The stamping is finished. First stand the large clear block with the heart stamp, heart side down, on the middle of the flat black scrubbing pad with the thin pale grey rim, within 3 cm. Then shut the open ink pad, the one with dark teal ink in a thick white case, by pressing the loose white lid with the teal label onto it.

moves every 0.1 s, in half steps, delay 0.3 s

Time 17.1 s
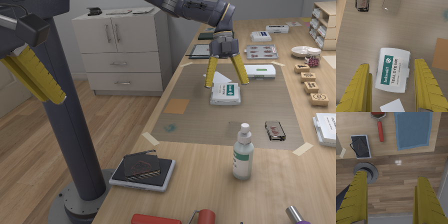C531 R445546325500600500459500409110e360495338 L543600452501591458400499496101e505545554

L500500500500500500460
L500500500500500500460
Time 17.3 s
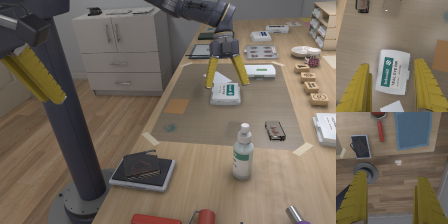C531 R445546325500600500459500409110e360495338 L544600451501591458400499496101e505545554

hold
L500500500500500500460
L500500500500500500469
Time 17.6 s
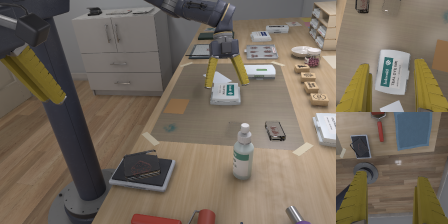C531 R445546325500600500459500409110e360495338 L544600451501591458400499496100e505545554

hold
hold
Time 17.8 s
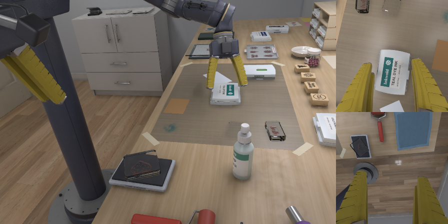C531 R445546325500600500459500409110e360495338 L543600451501591458400499496079e505545554

L500502500
L500508500
